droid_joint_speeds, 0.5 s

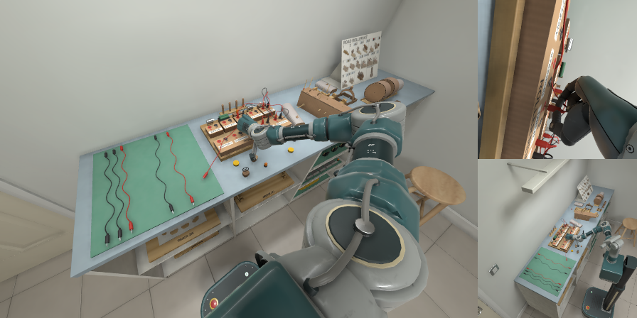R joints 73 75 -105 101 -12 -43 42, 591 -454 878, 47 -74 -49, 86 52 5, 0, tips 17 35 106, 19 56 108, 6 45 65, -10 42 57, -22 41 52. Torso joints 682. Base. Head -36 52. Camera 113 -48 1397, 50 -36 -79, -58 -81 0

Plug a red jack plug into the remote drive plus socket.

[-0.03, -0.01, 0.00, -0.02, -0.05, 0.01, 0.05, 1.00, 0.002, 0.011, -0.012, 0.004, -0.012, -0.012, 0.000, 0.000, -0.002, 0.000, 0.002, -0.002, 0.000, 0.002, -0.001, 0.000, 0.000, 0.000, 0.000, 0.00, 0.00]
